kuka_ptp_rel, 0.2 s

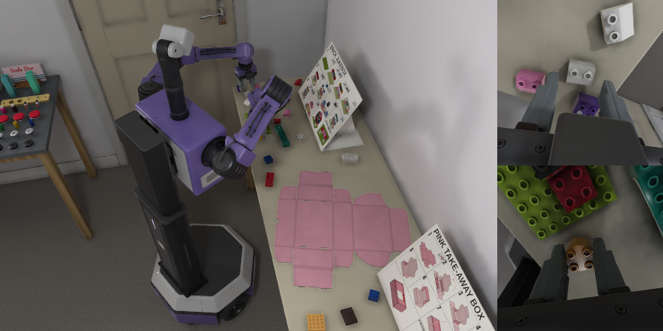R joints 125 -3 43 101 117 52 15, 423 14 32, 0 0 -100, 66 -76 0, 30. L joints 83 47 91 77 -62 -102 -44, 590 298 45, 0 0 -100, -96 27 0, 48. Torso joints 681. Base. Camera -523 -1131 1479, 41 53 -74, 76 -65 -5

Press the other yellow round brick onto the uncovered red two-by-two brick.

R: PTP_REL {A1 -0.93, A2 -1.30, A3 2.01, A4 -7.35, A5 0.78, A6 6.48, A7 -13.73}
R: GRIP(20.4)
L: PTP_REL {A1 -0.02, A2 -0.07, A3 0.01, A4 -0.16, A5 0.03, A6 -0.01, A7 -0.09}
